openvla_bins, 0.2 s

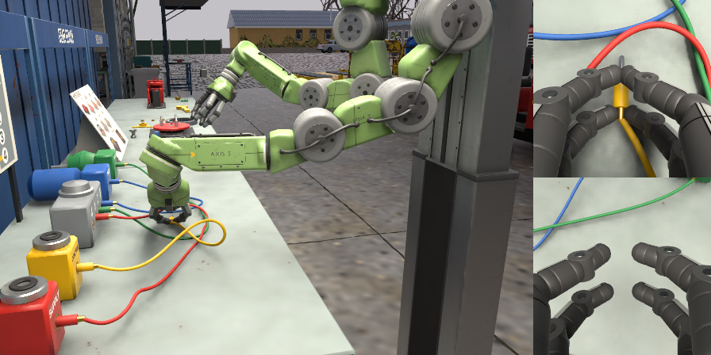R -212 -186 1451, -57 82 -6, -45 -25 86, 16, tips 18 -16 147, 18 16 147, -18 16 147, -18 -16 147. L -233 88 1113, -12 52 85, 98 -5 17, 0, tips 18 4 147, 18 -7 148, -18 -11 147, -18 9 147. Base. Camera 427, -1 -96 -28

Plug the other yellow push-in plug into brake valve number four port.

128 128 128 128 128 128 33 128 128 128 128 128 128 128 128 128 128 128 128 128 125 127 128 128 128 0 128 127 128 128 129 127 128 129 128 128 127 127 128 128 128
